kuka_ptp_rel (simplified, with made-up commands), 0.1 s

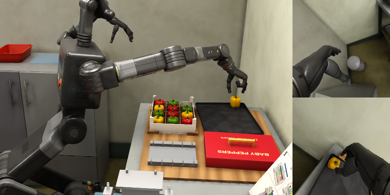R joints 113 8 -119 39 92 -58 51, 760 -140 904, 0 0 -100, 97 -26 0, 31, tips 15 15 124, 15 78 125, 6 43 74, -10 40 66, -21 39 59. L joints -44 80 102 123 96 -99 24, 324 433 1050, 0 0 -100, -100 0 0, 96, tips 15 12 123, 21 -106 124, 4 -106 125, -13 -107 122, -28 -104 102. Torso joints 184. Base. Camera -146 -1572 1517, 28 89 -37, 96 -29 1

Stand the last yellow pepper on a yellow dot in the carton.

R: PTP_REL {A1 -0.79, A2 -0.03, A3 -0.09, A4 0.12, A5 -0.61, A6 0.65, A7 0.62}
R: GRIP(31.0)
